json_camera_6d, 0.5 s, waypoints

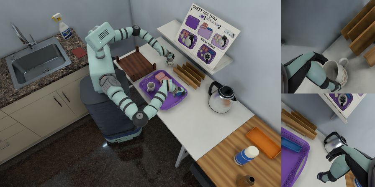R 277 12 1312, 8 56 83, 96 -26 9, 47, tips 12 9 104, 18 69 105, 4 69 105. L 282 -319 1718, 8 56 83, -76 57 -31, 61, tips 13 -1 104, 18 -75 105, 3 -75 105. Base. Camera 1318, -8 -56 -83
{"right": {"position": [0.277, 0.012, 1.312], "rotation": [-0.267, -0.786, 0.558, 0.961, -0.264, 0.088], "gripper": 0.047, "thumb": [0.012, 0.009, 0.104], "index": [0.018, 0.069, 0.105], "middle": [0.004, 0.069, 0.105]}, "left": {"position": [0.282, -0.319, 1.718], "rotation": [0.645, 0.605, -0.466, -0.760, 0.569, -0.314], "gripper": 0.061, "thumb": [0.013, -0.001, 0.104], "index": [0.018, -0.075, 0.105], "middle": [0.003, -0.075, 0.105]}, "base": [0.000, 0.000, 0.000]}

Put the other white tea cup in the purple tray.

{"right": {"position": [0.276, 0.012, 1.311], "rotation": [-0.267, -0.786, 0.558, 0.961, -0.264, 0.087], "gripper": 0.047, "thumb": [0.012, 0.009, 0.104], "index": [0.018, 0.069, 0.105], "middle": [0.004, 0.069, 0.105]}, "left": {"position": [0.280, -0.325, 1.708], "rotation": [0.645, 0.605, -0.466, -0.760, 0.569, -0.314], "gripper": 0.045, "thumb": [0.014, -0.016, 0.105], "index": [0.017, -0.066, 0.106], "middle": [0.004, -0.072, 0.105]}, "base": [0.000, 0.000, 0.000]}
